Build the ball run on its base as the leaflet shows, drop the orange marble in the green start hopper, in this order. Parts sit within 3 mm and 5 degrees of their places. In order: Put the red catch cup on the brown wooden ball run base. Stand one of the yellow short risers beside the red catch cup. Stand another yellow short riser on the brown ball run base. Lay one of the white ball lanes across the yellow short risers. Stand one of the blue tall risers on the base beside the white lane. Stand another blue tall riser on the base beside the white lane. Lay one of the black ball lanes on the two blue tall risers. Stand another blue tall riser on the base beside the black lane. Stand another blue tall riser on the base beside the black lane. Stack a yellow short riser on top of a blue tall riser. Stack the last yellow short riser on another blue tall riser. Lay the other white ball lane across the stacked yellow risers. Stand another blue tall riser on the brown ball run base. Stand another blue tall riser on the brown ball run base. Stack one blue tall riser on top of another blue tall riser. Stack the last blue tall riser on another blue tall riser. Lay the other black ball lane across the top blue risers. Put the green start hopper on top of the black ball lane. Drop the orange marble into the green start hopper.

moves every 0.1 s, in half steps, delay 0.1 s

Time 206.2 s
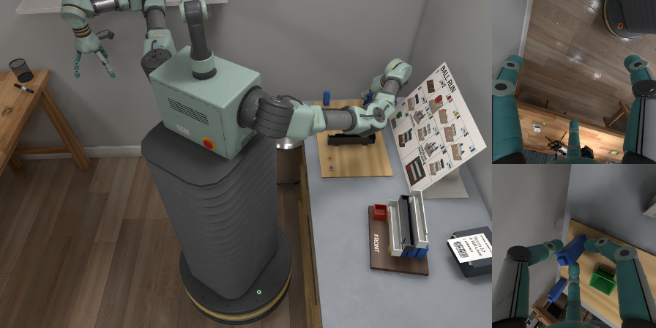C550 R612777564486587547467540415034t500475646i522513646m479512646e582726476 L340724566500600500581500442142t500582647i571459647m429459647e401674596

Rt500504500i496498500m504498500
Rt500504500i496498500m504498500
Ri496498500m504498500
Rt500499500i496498500m499500500
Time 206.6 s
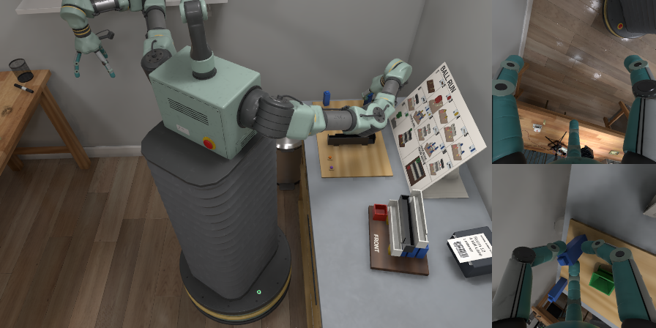C550 R612777564486587547467540415025t500479647i517510646m482511647e582726476 L340724566500600500581500442142t500582647i571459647m429459647e401674596

Ri496497500
Ri496497500
Ri496497500
Ri496498500
Ri496498500
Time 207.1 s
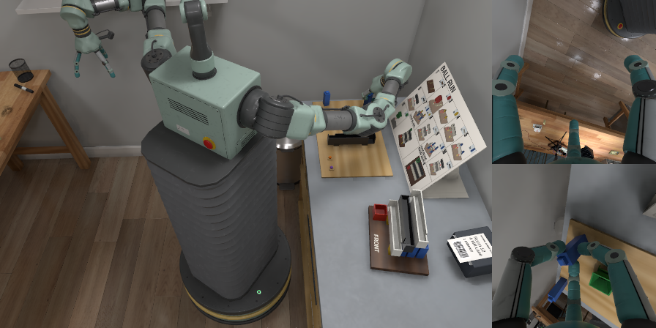C550 R612777564486587547467540415023t500477646i512507647m481511647e582726476 L340724566500600500581500442142t500582647i571459647m429459647e401674596

Ri496498500
Ri496497500
Ri495497500
Ri495497500
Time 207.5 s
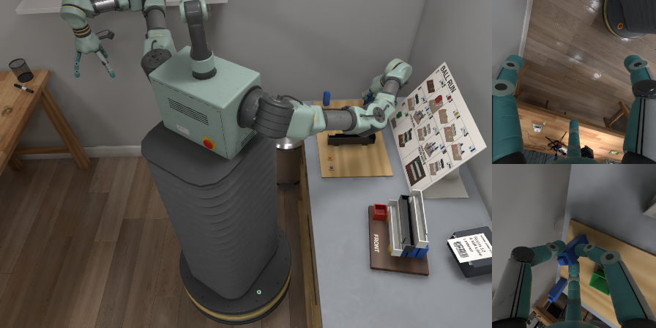C550 R612777564486587547467540415020t500478646i508505647m481511647e582726476 L340724566500600500581500442142t500582647i571459647m429459647e401674596

Rt500505498i494497496m507496497
Rt500510496i490494492m513493494
Rt500511496i489494491m515492493
hold
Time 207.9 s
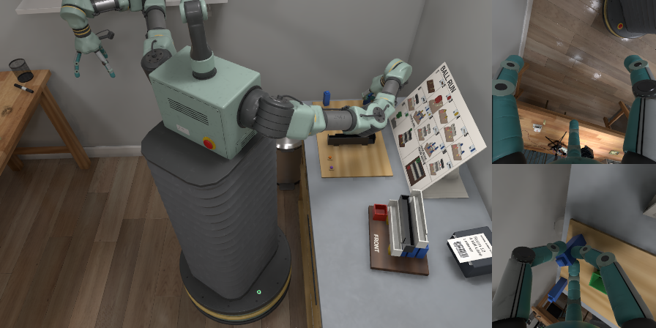C550 R612777564486587547467540415013t500480646i503501645m483510646e582726476 L340724566500600500581500442142t500582647i571459647m429459647e401674596

Rm512491494
Rt500509496
Rt500510496m512490493
hold
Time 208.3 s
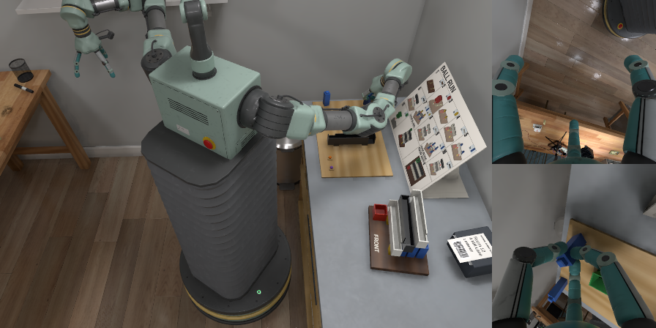C550 R612777564486587547467540415011t500481646i502501644m485510646e582726476 L340724566500600500581500442142t500582647i571459647m429459647e401674596

R499494496i490495493m513490492
R499476488500498500500t500511495m513489492
R501458474500496500500
R508450440498492501500
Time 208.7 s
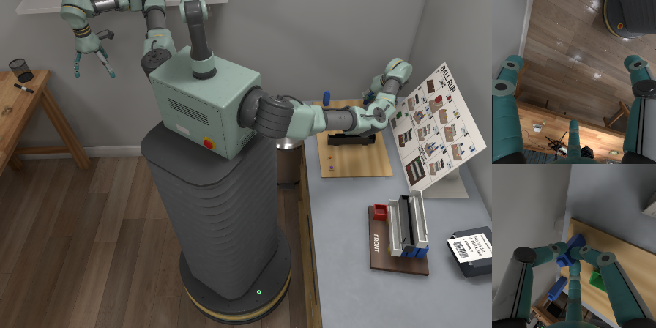C550 R612775563486587547467540415011t500481646i502501644m485510646e583725476 L340724566500600500581500442142t500582647i571459647m429459647e401674596

R512456405497488500500
R515462378497486500500
R516466369497486500500
R517466367496484501500
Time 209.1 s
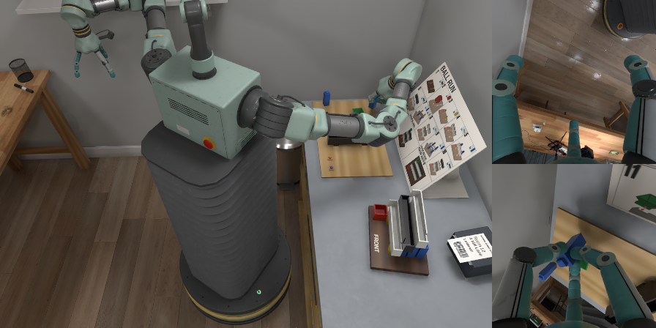C550 R614768547483588544473539412011t500481645i502501644m485510646e588723462 L340724566500600500581500442142t500582647i571459647m429459647e401674596

R518466368496484501500
R516466369496484501500e514472403
R515466371497484500500e508474405
R515466371496484501500i491496494m513488492
